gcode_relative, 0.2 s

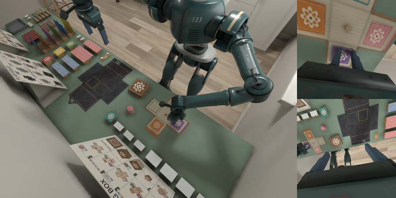R 499 -224 1219, 0 0 -100, 0 -100 0, 110. L 452 222 836, -6 0 -100, -100 -3 6, 30. Base. Camera 753 365 1643, -32 -38 -87, -67 74 -8

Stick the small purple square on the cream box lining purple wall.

T2 G91 G1 X0.6 Y0.9 Z6.0 A-0.1 B-0.2 C0.0 S29.3
